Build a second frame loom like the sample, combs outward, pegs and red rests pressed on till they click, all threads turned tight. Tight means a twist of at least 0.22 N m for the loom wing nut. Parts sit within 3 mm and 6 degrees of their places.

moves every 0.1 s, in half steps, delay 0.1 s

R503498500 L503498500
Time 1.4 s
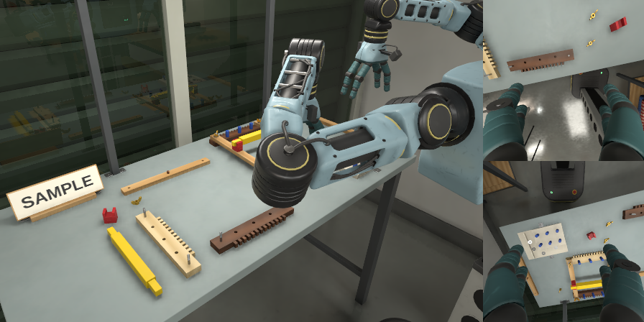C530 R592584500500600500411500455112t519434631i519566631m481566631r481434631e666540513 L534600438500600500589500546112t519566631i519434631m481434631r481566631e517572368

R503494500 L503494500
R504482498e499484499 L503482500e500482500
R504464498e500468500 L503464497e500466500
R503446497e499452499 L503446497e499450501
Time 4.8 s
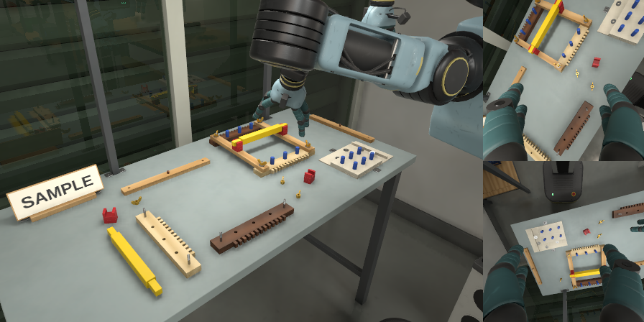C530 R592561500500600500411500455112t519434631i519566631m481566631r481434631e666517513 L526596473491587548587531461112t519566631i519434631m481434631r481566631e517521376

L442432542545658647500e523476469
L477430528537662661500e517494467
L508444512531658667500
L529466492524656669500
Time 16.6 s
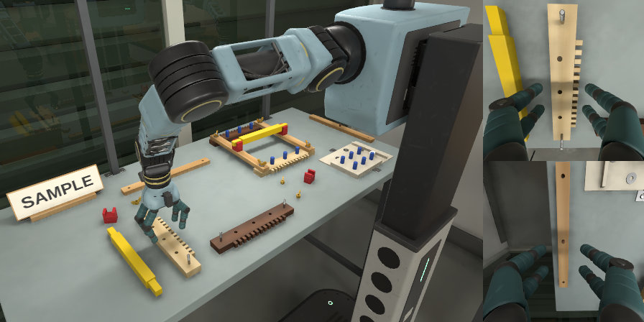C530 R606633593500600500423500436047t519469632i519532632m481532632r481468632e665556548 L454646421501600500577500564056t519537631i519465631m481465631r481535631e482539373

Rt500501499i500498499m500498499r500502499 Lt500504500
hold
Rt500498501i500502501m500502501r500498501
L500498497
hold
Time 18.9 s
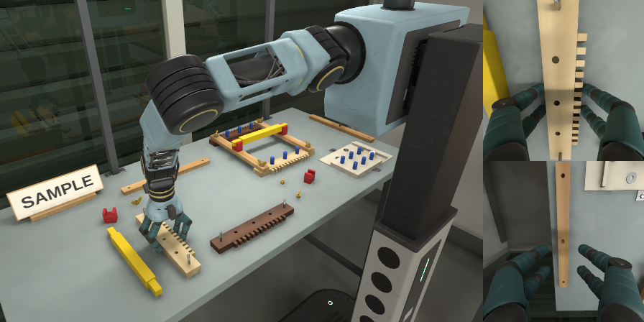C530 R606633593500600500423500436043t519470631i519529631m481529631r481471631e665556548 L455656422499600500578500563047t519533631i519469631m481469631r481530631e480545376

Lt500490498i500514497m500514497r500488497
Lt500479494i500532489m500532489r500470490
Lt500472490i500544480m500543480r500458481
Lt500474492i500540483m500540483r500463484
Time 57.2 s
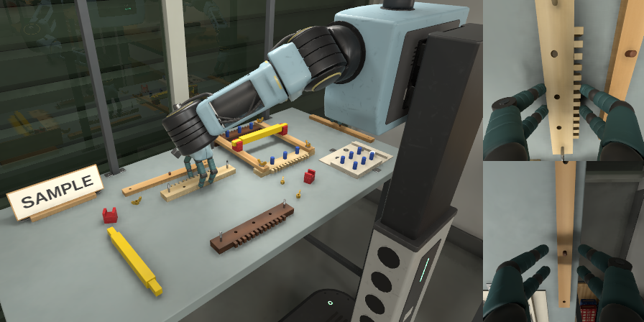C530 R606647592500600500577500564041t519471631i519529631m481529631r481471631e660558550 L469654490498600500440499580046t518531630i519469631m481470630r481532630e476577417

Li499518496m499517496r499481496
Li499518496m499517496r499481496
L500500497500502500500i499518496m499517496r499481496
Li499518496m499517496r499481496
Li499518496m499517496r499481495
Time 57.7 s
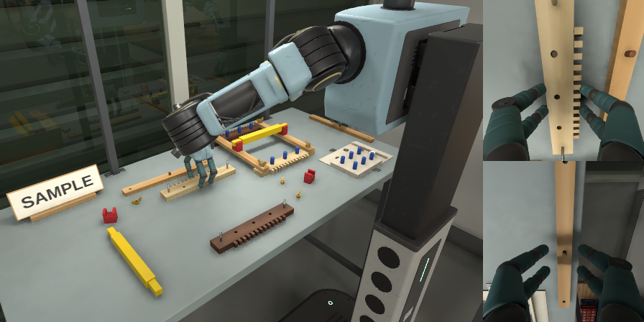C530 R606647593500600500577500564041t519471631i519529631m481529631r481471631e660558550 L469654490498600501441498581046t518531630i519469631m481470630r481532631e475577416

Li499518496m499517496r499481495
Lt500495500i499509499m499508499r499490499
Lt499500500i500501500m500500499r500500501
Lt500502500i500498500m500498500r500502500
Lt500504500i500496500m500496500r500504500
Lt500505500i500495500m500494500r500505499
Lt500505501i500495500m500494501r500504500
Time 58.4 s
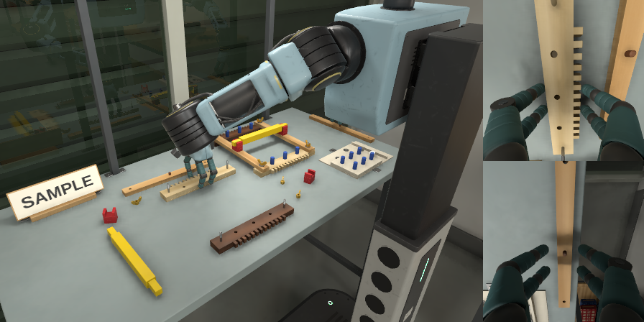C530 R606647592500600500577500564041t519471631i519529631m481529631r481471631e660558550 L469654490498600501442498581052t518534630i519466631m481467630r481535631e475577416

Li500497500r500502500
hold
R503488500 L500492497
R506472505 L500476497
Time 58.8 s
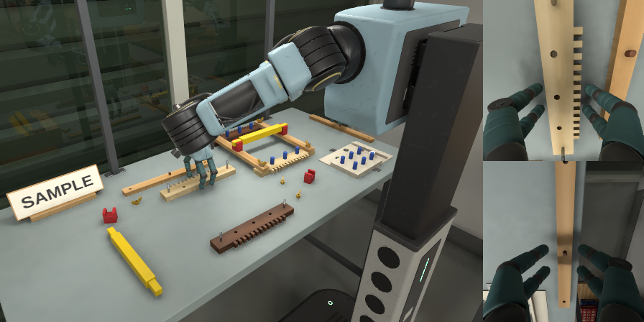C530 R606647592500600500577500564041t519471631i519529631m481529631r481471631e660558550 L469654490498600501442498581060t518538631i519462631m481462631r481538631e475577416

R511450515 L500452500t500495500i500505500m500505500r500495500
R517434523 L499426501
R520432526500502500500 L494416519t500495500i500505500m500505500r500495500
R517444523 L482424543t500495500i500505500m500505500r500495500
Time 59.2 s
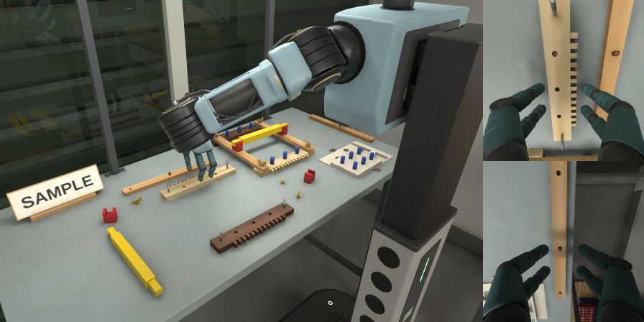C530 R608639595500600500577500564041t519471631i519529631m481529631r481471631e662556550 L469646491498600501442498581052t518534631i519466631m481466631r481534631e474574415

R512462516 L471440573500498497500t500499500i500501500m500501500r500499500
L459454598t500496499i500507499m500507499r500493499
L462464598500498497500t500498500i500503500m500503500r500497500
L468474579t500495499i500508499m500508498r500492499
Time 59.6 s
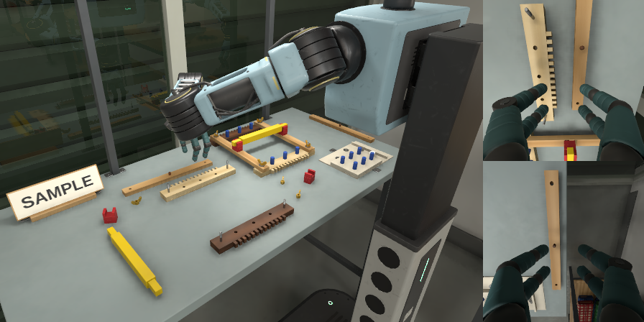C530 R609633598500600500577500564041t519471631i519529631m481529631r481471631e664553550 L464636503499600500441499581044t518530631i519470630m481470631r481530630e473572425

L481482548500500500500t500500501i500500501m500501500r500500501
L491490522m500499501
Lm500497501
hold
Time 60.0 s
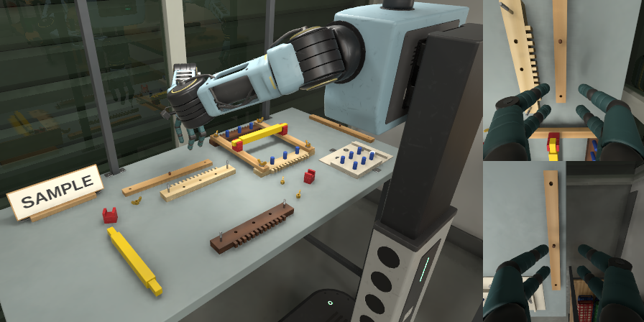C530 R610633598500600500577500564041t519471631i519529631m481529631r481471631e664553549 L460633512500600500441500581041t518529631i519472631m481472631r481528631e475571436

Li500499500
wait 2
R500498497
L498500496
R501498496
hold
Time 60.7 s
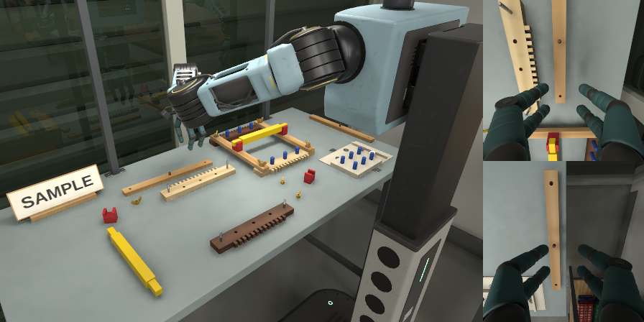C530 R610633598500600500577500564041t519471631i519529631m481529631r481471631e664553549 L460633512500600500441500581043t518530632i519471631m481471631r481529631e475571437

hold
hold
L500498497 B500501500
B500510500
B499525500
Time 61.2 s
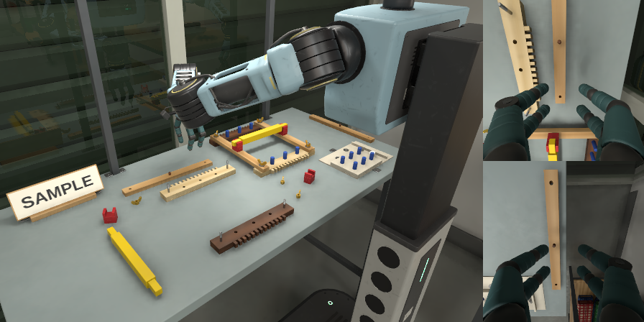C530 R610633598500600500577500564041t519471631i519529631m481529631r481471631e664553549 L460633512500600500441500581043t518530632i519471631m481471631r481529631e475571436

B499540500
B499546501
B499544501
B499532501
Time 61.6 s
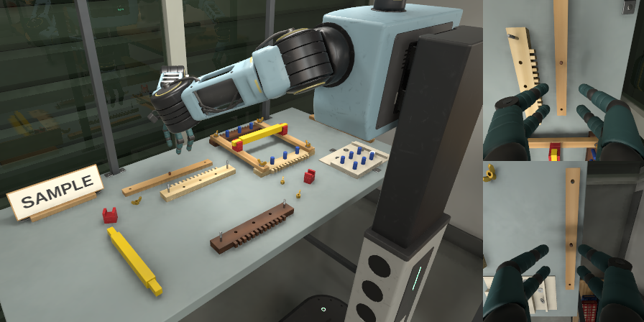C530 R597632587500600500577500564041t519471631i519529631m481529631r481471631e650553537 L447633500500600500441500580043t518530632i519471631m481471631r481529631e461571424

B499515500
hold
hold
hold
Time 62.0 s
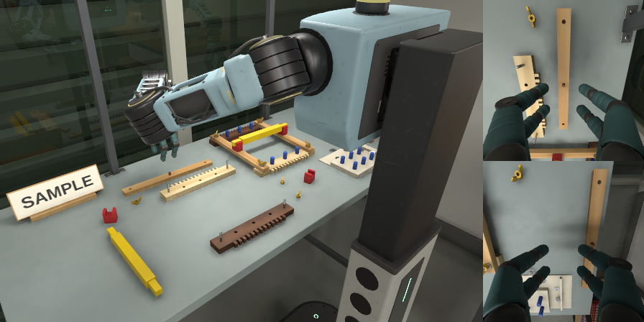C530 R593633583500600500577500564041t519471631i519529631m481529631r481471631e647553535 L443633497500600500441500581043t518530632i519471631m481471631r481529631e459571422

hold
hold
hold
hold
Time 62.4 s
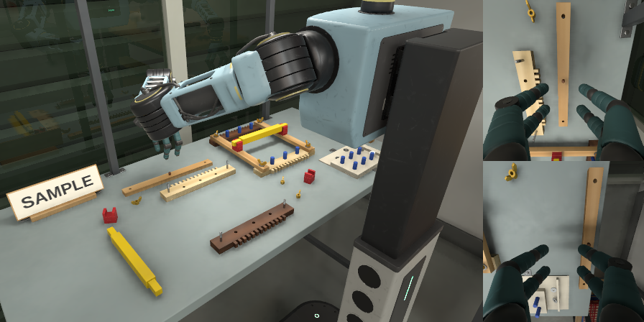C530 R593632583500600500577500564041t519471631i519529631m481529631r481471631e647553535 L443633497500600500441500580043t518530632i519471631m481471631r481529631e459571421

hold
hold
hold
hold
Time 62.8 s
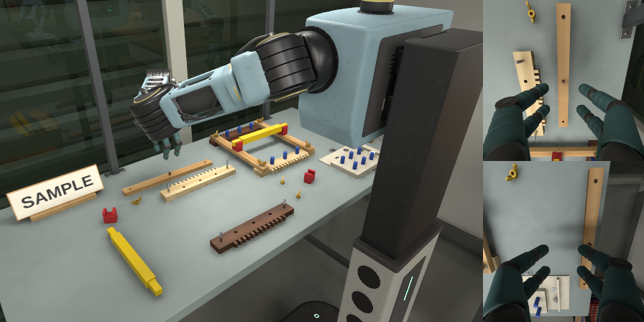C530 R593633584500600500577500564041t519471631i519529631m481529631r481471631e647553535 L443633497500600500441500581043t518530632i519471631m481471631r481529631e459571421

R510508504 L498512496
R525522514 L500526497
R551544530 L501550499
R567560542 L503566500
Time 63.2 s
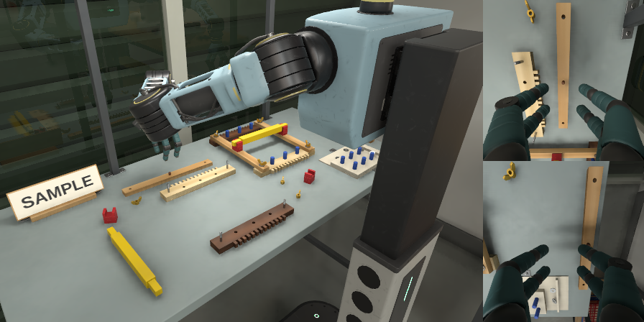C530 R594634584500600500577500564041t519471631i519529631m481529631r481471631e647553535 L443634497500600500441500580043t518530632i519471631m481471631r481529631e459571422

R566562541 L501564499
R550552532 L501550499503498500500
R529532516 L500528497
L500512494
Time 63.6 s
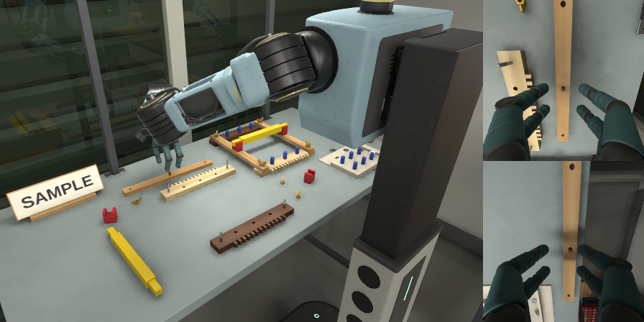C530 R605644591500600499577501564041t519471631i519529631m481529631r481471631e645556535 L443645497500600500441500580043t518530632i519471631m481471631r481529631e461574424

R504502498
hold
R501498499501500499500
hold
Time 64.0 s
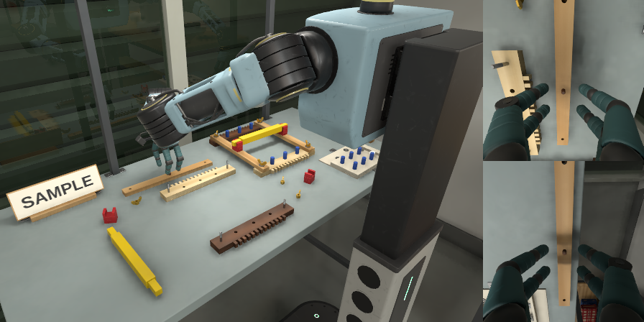C530 R606646592500600500577501564041t519471631i519529631m481529631r481471631e645557535 L443646497500600501440499580043t518530632i519471631m481471631r481529631e462575423

hold
hold
R498506496 L500508497
R501518496 L501518499
R501534496 L501534499497500500500
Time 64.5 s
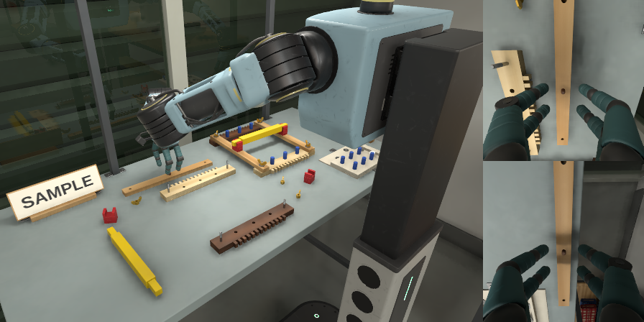C530 R606647592500600500577500564041t519471631i519529631m481529631r481471631e644558535 L443647497500600501440499580043t518530632i519471631m481471631r481529631e462575424

R501546496 L503546497
R500544497 L503546497
R501534496 L503536497
R500518497 L500520497
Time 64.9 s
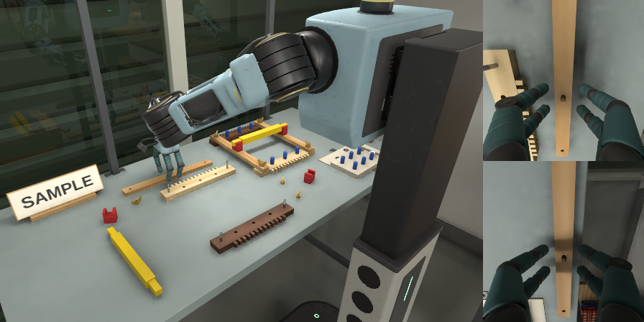C530 R606653592500600500577500564041t519471631i519529631m481529631r481471631e642561536 L444653497500600500440500580043t518530632i519471631m481471631r481529631e464577426

hold
R500500497
Rt500506500i500494500m500494500r500506500 Lt500493500i500506500m500506500r500494500
Rt500512500i500488500m500488500r500512500 Lt500487500i500512500m500512500r500488500
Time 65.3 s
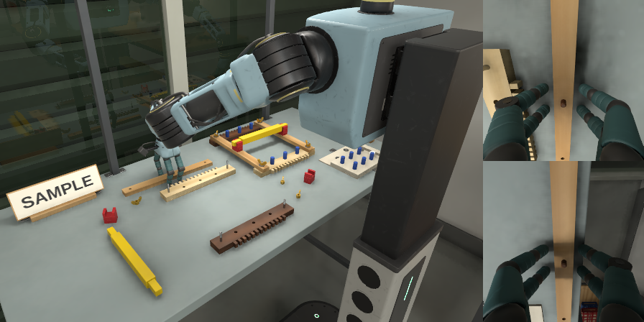C530 R607656592500600500577500564041t519471631i519529631m481529631r481471631e641562536 L444656497500600500440500580043t518530631i519471631m481471631r481529631e465578427

Lt500495500i500504500m500504500r500496500
Rt500512496i500482494m500482494r500518494 Lt500487495i500520493m500520493r500480493
Rt500520490i500469484m500469484r500531484 Lt500477489i500535482m500535482r500466482
Rt500524488i500463478m500464479r500536479 Lt500473486i500540476m500540476r500460476
